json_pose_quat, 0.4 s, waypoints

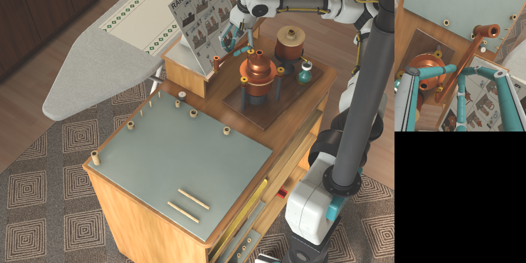R 535 -379 318, 20 7 -98, 98 -10 19, 7, tips 0 -15 198, 4 6 197, -4 6 196. Base. Camera -146 678 1615, 37 -45 -81, -81 -58 -4
{"arm": {"position": [0.535, -0.379, 0.318], "rotation": [0.043, 0.734, 0.671, 0.097], "gripper": 0.007, "thumb": [0.000, -0.015, 0.198], "index": [0.004, 0.006, 0.197], "middle": [-0.004, 0.006, 0.196]}, "base": [0.000, 0.000, 0.000]}

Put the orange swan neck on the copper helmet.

{"arm": {"position": [0.473, -0.549, 0.338], "rotation": [0.044, 0.743, 0.661, 0.094], "gripper": 0.006, "thumb": [0.000, 0.004, 0.192], "index": [-0.011, -0.006, 0.189], "middle": [0.011, -0.006, 0.188]}}
